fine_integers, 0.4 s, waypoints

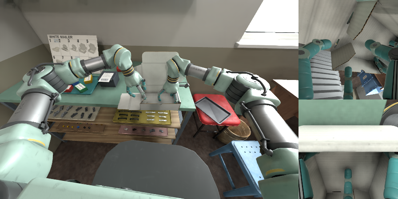R 569 -64 17, -1 0 -100, -92 40 1, 91, tips 0 -53 147, 46 27 147, -48 27 147. L 534 111 84, 6 -32 -95, 92 -36 18, 75, tips 0 45 146, 39 -23 146, -40 -23 146. Base. Head 7 46. Camera 104 10 491, 69 8 -72, 12 -99 0
56883,-6367,1738,17232,-26188,-138,9123,0,-5289,14678,4576,2651,14681,-4783,2727,14675,53376,11060,8388,23613,15678,-1853,7508,0,4526,14645,3945,-2255,14642,-3981,-2289,14649,0,0,0,1165,8048

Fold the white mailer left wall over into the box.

56783,-6373,394,17268,-26254,-6,9834,0,-5291,14702,4737,2849,14761,-5483,3027,14675,49129,19914,10043,23849,17647,3331,7558,0,4543,14647,3971,-2270,14645,-3989,-2230,14649,-3,-5,2,1158,8044
